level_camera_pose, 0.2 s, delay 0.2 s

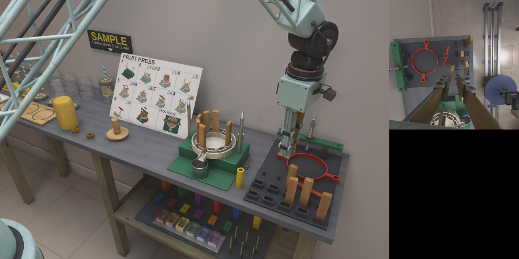R 272 561 722, -2 100 0, -64 -1 -77, 20. Camera 737, -1 56 83, 100 2 0
R568640430498600500436499423020

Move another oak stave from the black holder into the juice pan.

R575642428500600500441500419020
